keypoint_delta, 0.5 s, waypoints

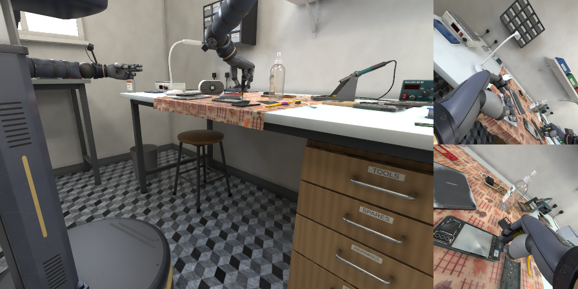R 100 40 884, 14 99 10, 81 -17 55, 3, tips 15 37 124, 24 54 125, 6 55 125, -10 43 56, -22 42 51. L -382 -48 1110, 97 0 -24, -24 0 -97, 35, tips 15 -22 124, 24 -72 125, 6 -72 125, -10 -40 66, -22 -39 59. Base. Camera 856, 0 29 96, 100 0 0

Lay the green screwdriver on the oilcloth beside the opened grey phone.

R496500502503499502496501497t500511496i498494498m500494497r499500500l500500500 L500500500501500504499500496t500500500i500500500m500500500r500500500l500500499 B500500500
